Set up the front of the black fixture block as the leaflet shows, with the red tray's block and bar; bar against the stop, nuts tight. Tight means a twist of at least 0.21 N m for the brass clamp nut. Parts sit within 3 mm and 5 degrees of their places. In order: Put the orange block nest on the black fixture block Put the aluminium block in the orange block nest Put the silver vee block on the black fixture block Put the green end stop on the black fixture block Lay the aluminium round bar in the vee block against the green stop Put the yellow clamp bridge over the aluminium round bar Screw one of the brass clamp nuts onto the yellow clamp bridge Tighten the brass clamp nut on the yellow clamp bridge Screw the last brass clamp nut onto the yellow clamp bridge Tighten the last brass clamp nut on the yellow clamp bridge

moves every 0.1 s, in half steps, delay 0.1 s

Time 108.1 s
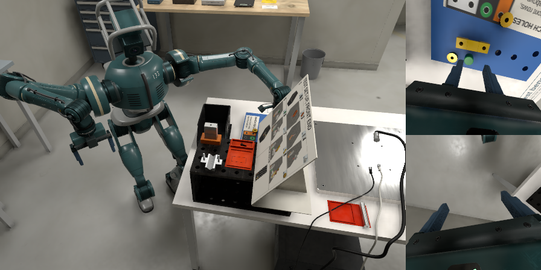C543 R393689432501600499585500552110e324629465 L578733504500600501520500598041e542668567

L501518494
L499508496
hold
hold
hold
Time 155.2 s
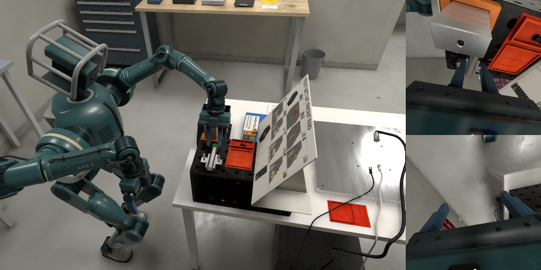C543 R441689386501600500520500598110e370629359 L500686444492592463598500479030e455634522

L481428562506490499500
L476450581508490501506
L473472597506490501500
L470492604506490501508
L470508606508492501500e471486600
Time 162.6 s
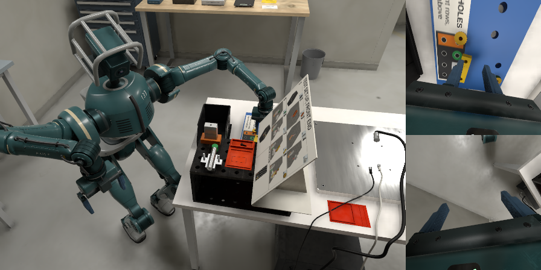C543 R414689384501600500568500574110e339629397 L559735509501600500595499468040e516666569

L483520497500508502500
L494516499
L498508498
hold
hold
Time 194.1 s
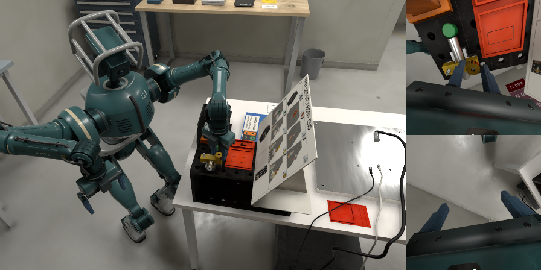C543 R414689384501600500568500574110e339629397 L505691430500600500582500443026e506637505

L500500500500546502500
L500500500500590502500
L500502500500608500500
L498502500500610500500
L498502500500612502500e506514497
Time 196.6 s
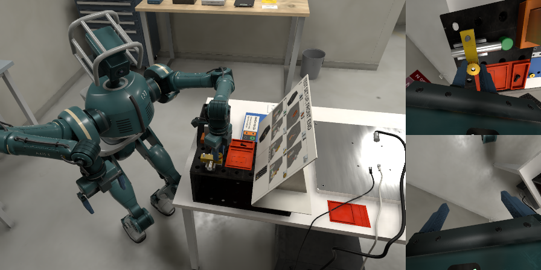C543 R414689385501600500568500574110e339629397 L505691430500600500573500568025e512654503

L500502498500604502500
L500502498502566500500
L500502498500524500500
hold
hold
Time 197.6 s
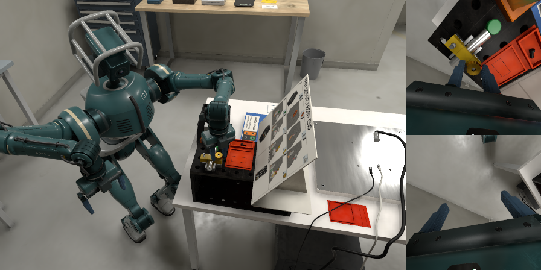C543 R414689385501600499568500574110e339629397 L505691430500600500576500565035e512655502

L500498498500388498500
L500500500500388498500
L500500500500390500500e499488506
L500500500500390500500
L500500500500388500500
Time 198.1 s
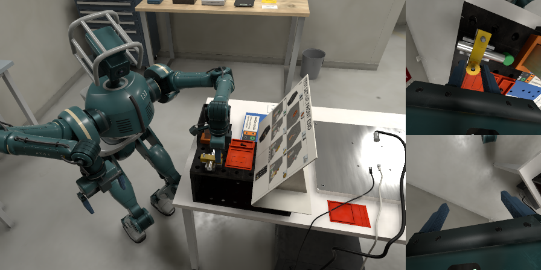C543 R414689384501600499568500574110e339629397 L505691430500600500492500600035e512652502

L500500500500388498500
L500498500500390498500
L500500500500390500500e497486505
L500500500500388500500
L500500500500388498500
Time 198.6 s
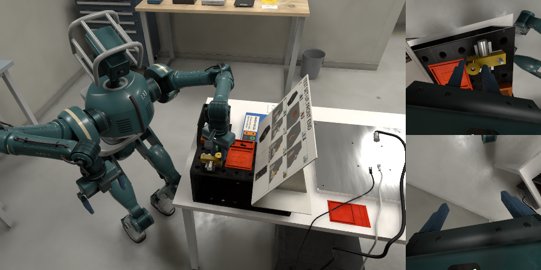C543 R414689384501600500568500574110e339629397 L505691430500600500406500534035e511649503

L500500500500390498500
L500500500500390500500
L500500500500388500500
L500500500500388498500e493480505
L500500500500390498500
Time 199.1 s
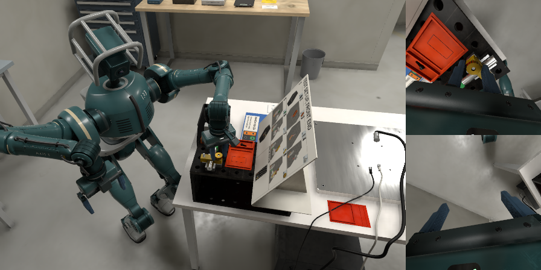C543 R414689384501600500568500574110e339629397 L505691430500600500417500444035e510646504

L500498500500390500500
L502500500500388500500
L500500500500388500500
L500500500500388498500
L500500500500390498500
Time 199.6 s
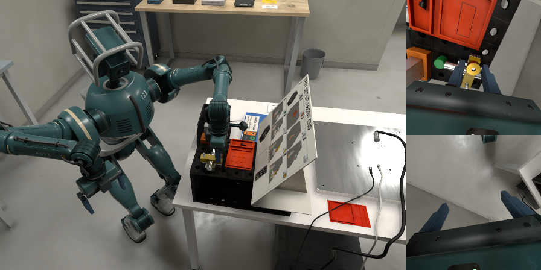C543 R414689384501600499568500574110e339629397 L505691430500600500506500400035e508642504

L500500500500388500500e488478502
L500500502500388500500
L502498500500396500465
L500498500500438500500
L500500500500488500500
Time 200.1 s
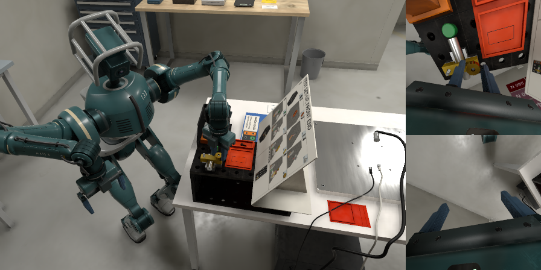C543 R414689384501600500568500574110e339629397 L505691430500600500582500443026e506637505

L500500500500546500500
L500502500500590500500
L500502500500608500500
L500502500500612500500
L500502500500612502500
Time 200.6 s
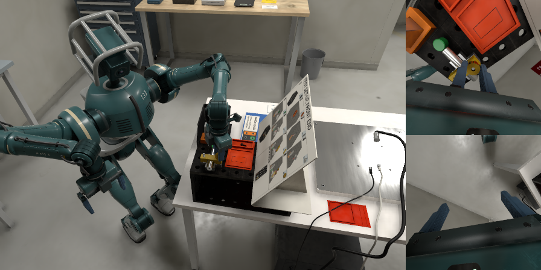C543 R414689384501600499568500574110e339629397 L505691430500600500520500402025e508641504

L498502500500610502500
L498502502500612502500
L498502502500612502500e506512499
L498502502502612502500
L498502502502612502500
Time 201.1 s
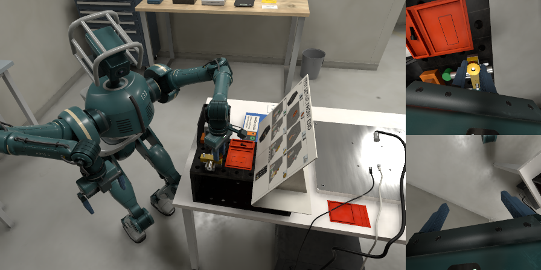C543 R414689384501600500568500574110e339629397 L505691430501600500426500433025e510645504

L498502502502612502500
L498502502502610502500
L500502502502612502500
L500502502502612502500
L500502502502612502500e502508498
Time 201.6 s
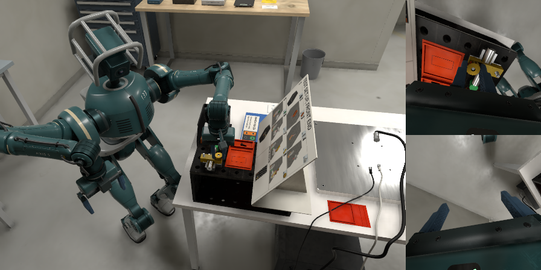C543 R414689384501600500568500574110e339629397 L505691430500600500408500540025e511650503

L500502502502612502500
L500502502502612500500
L500502502500610500500
L500502502502610502500
L500502502502612502500
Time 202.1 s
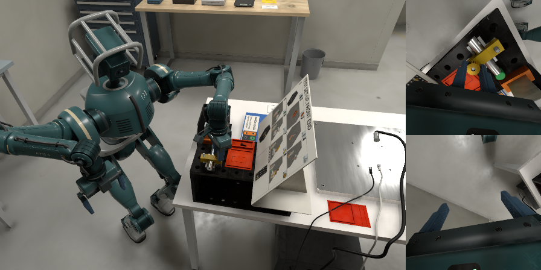C543 R414689384501600500568500574110e339629397 L505691430500600500478500598025e512652503

L500502500500612502500
L500502500500612500500
L500502500502612500500e500504498
L500502500502610502500
L500502500502612502500
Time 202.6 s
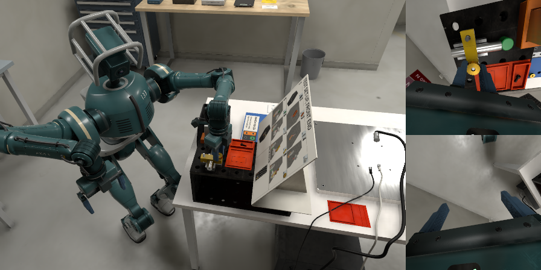C543 R414689384501600499568500574110e339629397 L505691430500600500580500560025e513655502

L500502500500604500500
L500502500500566500500
hold
L500502498502504500500
hold
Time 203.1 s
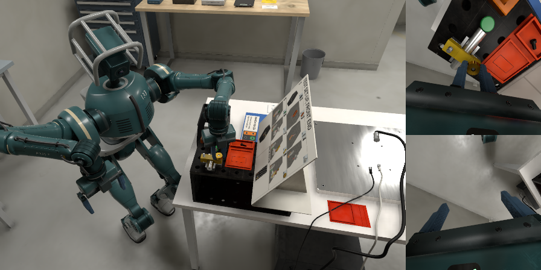C543 R414689385501600499568500574110e339629397 L505691430500600500597500525025e513656502

hold
L500502500500498500514
L500502500500488500510
L500502498500450500500
L500500498500410500500
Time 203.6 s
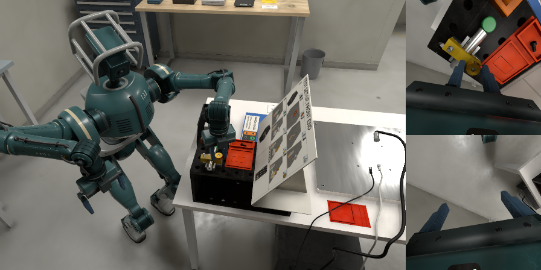C543 R414689384501600500568500574110e339629397 L505692430500600500592500540035e513656502

L500498500500392500500
L500500500502390500500e496484503
L500500500502388500500
L500498500500388498500
L500500500500388498500
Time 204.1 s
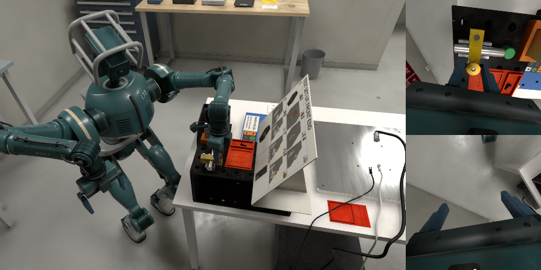C543 R414689384501600499568500574110e339629397 L505691430500600500513500599035e512653502

L500500500500388500500
L500500500500390500500
L500500500500390498500
L500500502500388498500
L500500500500388500500
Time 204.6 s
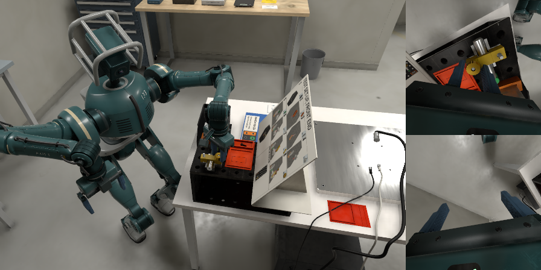C543 R414689384501600500568500574110e339629397 L505691430500600500421500561035e512651503

L500500500500390500500e495482505
L500500500500390498500
L500498500500388498500
L500500500500388500500
L500500500500390500500
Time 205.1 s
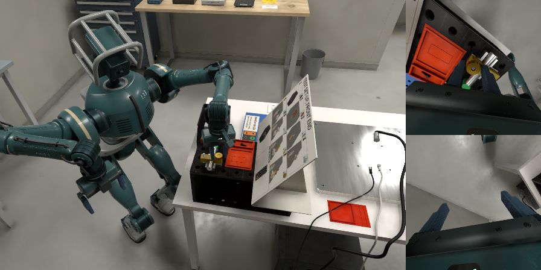C543 R414689384501600500568500574110e339629397 L505691430500600500412500453035e510647504

L500500500500390498500
L500500500500388498500
L500500500500388500500
L502500500500390500500e490480504
L500500500500388500500
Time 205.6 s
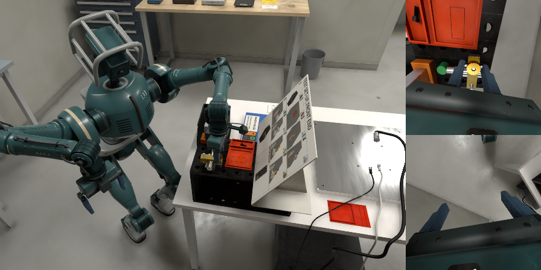C543 R414689384501600500568500574110e339629397 L505691430500600500485500401035e509643504

L500498500500388498500
L500500500500390498500
L500500500500388500500
L500500500500396500465
L500500500500438500500
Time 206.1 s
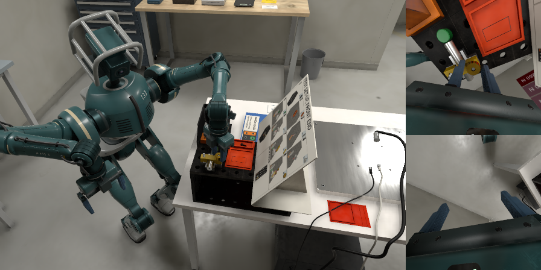C543 R414689384501600499568500574110e339629397 L505691430500600500577500436030e506638505

L500500500
hold
hold
L500500500500544500500
L500500500500586500500
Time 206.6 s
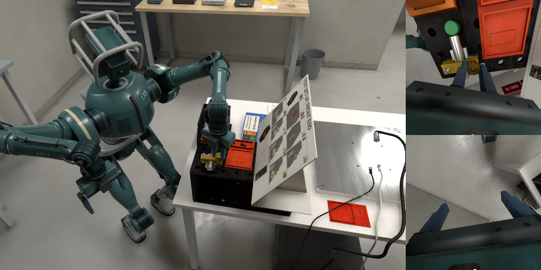C543 R414689384501600499568500574110e339629397 L505691430500600500568500426025e506639505

L500500500500600502500
L500500500500600502500
L500500500500600500500
L500500502500600500500e506510499
L500500502500600502500
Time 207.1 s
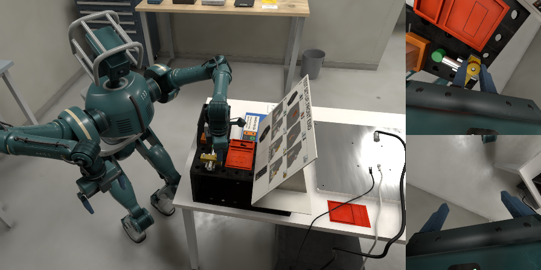C543 R414689384501600500568500574110e339629397 L505691430500600499490500400025e509643505

L500500500502602502500
L500500500502602502500
L498500502500600500500
L498500502500600500500
L500500502502600502500
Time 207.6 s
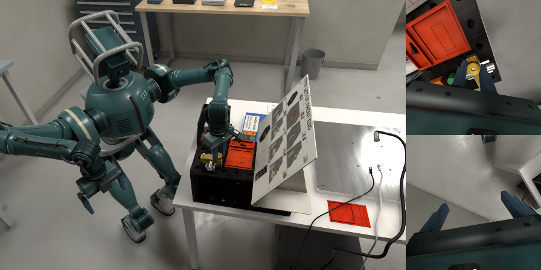C543 R414689384501600500568500574110e339629397 L505691430500600499414500450025e511647504

L500500502502602502500e501508496
L500500502500600500500
L500500502500600500500
L500500500502602502500
L500500500502602502500
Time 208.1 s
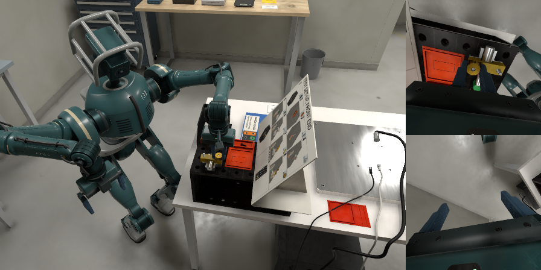C543 R414689384501600500568500574110e339629397 L505691430500600500409500541025e511650503

L500500500500596500500
L500500502500580500500
L500500502502564500500
L500500500502554500500
L500500500502552500500
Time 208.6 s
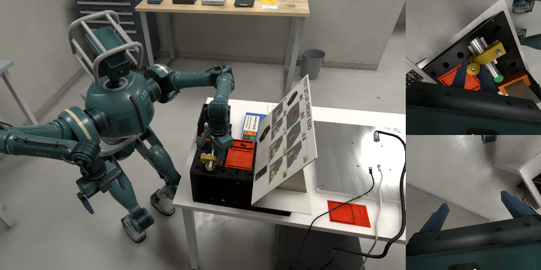C543 R414689384501600499568500574110e339629397 L505691430500600499462501592025e512652503

L500500500502552500500
L500500500502552500500e498496500
L500500500500554500500
L500500500500554500500
L500500502502552500500
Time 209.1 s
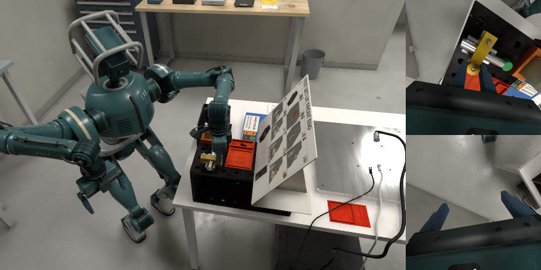C543 R414689384501600499568500574110e339629397 L505692430500600499505501600025e512653503

L500500500502552500500
L500500500502554500500
L500500500502552500500
L500500500500484500500
hold
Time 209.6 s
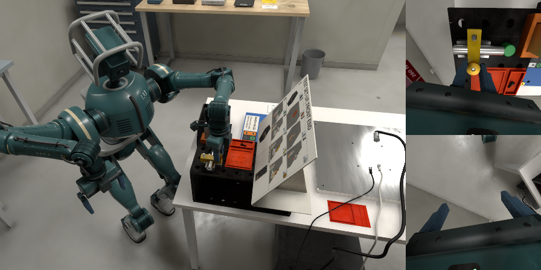C543 R414689384501600500568500574110e339629397 L505692430500600500534500594025e512654503

hold
hold
hold
L500500500500510500500
L500500500500522500500
L500500500500518500500
